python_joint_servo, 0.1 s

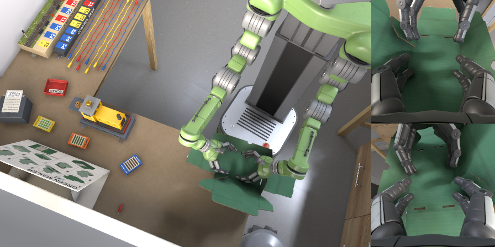R joints -1 19 56 22 98 -134 52, 563 -14 862, -20 72 -67, 98 18 -10, 86, tips 18 -51 146, 18 50 147, -18 51 147, -18 -52 146. L joints 5 -17 70 53 84 -112 56, 544 56 850, 22 -72 -66, -96 -29 0, 91, tips 18 53 147, 18 -54 146, -18 -53 147, -18 53 147. Torso joints 616. Base. Camera 1019 27 2281, -33 -19 -92, -55 84 2
right.servo_j([-0.009, 0.325, 0.972, 0.388, 1.703, -2.334, 0.912])
right.gripper.move(0.086)
right.move_thumb(0.018, -0.051, 0.146)
right.move_index(0.018, 0.050, 0.147)
right.move_middle(-0.018, 0.051, 0.147)
right.move_ring(-0.018, -0.052, 0.146)
left.servo_j([0.095, -0.298, 1.225, 0.918, 1.464, -1.959, 0.977])
left.gripper.move(0.091)
left.move_thumb(0.018, 0.053, 0.147)
left.move_index(0.018, -0.054, 0.146)
left.move_middle(-0.018, -0.053, 0.147)
left.move_ring(-0.018, 0.053, 0.147)
torso.move(0.616)
base.move(0.000, 0.000, 0.000)

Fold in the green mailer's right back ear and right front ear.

right.servo_j([-0.019, 0.329, 0.963, 0.391, 1.694, -2.318, 0.908])
right.move_thumb(0.018, -0.052, 0.146)
right.move_middle(-0.018, 0.052, 0.147)
left.servo_j([0.093, -0.296, 1.208, 0.914, 1.452, -1.951, 0.958])
left.move_thumb(0.018, 0.053, 0.146)
left.move_index(0.018, -0.053, 0.146)
left.move_middle(-0.018, -0.054, 0.147)
left.move_ring(-0.018, 0.054, 0.147)
